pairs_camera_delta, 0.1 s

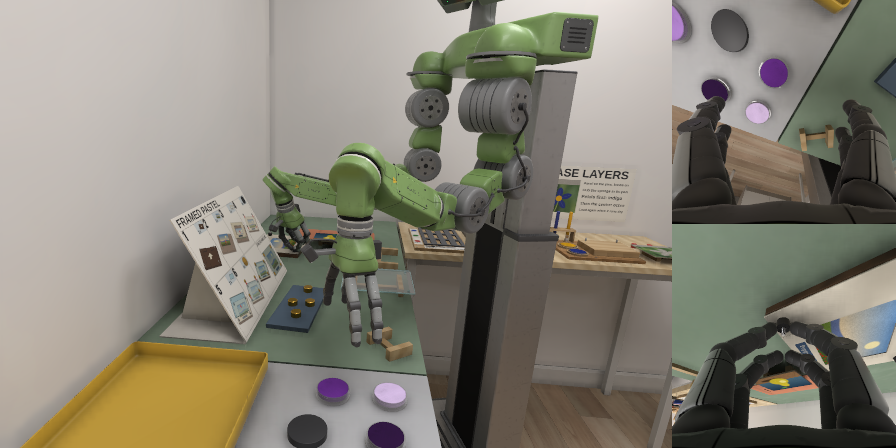R -133 71 1424, 19 81 55, -82 -17 54, 13, tips 18 -15 147, 18 14 147, -18 8 144, -18 -9 144. L 25 161 721, -4 97 25, -32 -25 91, 126, tips 18 74 147, 18 -74 147, -18 -74 147, -18 74 147. Base. Camera 478, 4 -97 -26

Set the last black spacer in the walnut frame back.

R: position x=+0 y=+0 z=+0 grip=+3 thumb thumb_x=+0 thumb_y=-2 thumb_z=+0 index index_x=+0 index_y=+2 index_z=+0 middle middle_x=+0 middle_y=+3 middle_z=+0 ring ring_x=+0 ring_y=-3 ring_z=+0 | L: position x=+0 y=+0 z=+0 | base forward=+0 left=+0 turn_left=+0.0
